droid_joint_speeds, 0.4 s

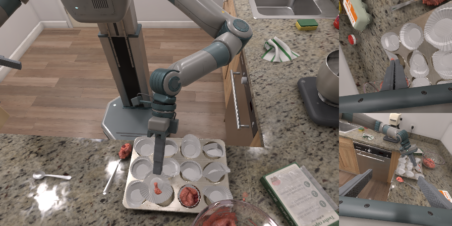R joints 61 32 -34 94 -68 83 -45, 616 -70 319, -11 89 -44, 99 14 4, 128. L joints 56 53 -59 104 -134 65 -49, 747 338 98, 65 -8 -76, -75 9 -65, 1. Torso joints 796. Camera 984 425 693, -60 -9 -80, -9 99 -5

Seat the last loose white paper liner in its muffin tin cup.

[0.00, 0.00, 0.00, 0.00, 0.00, 0.00, 0.00, 0.00, 0.09, 0.09, -0.03, -0.43, 0.90, -0.38, -1.37, 1.00, 0.000]
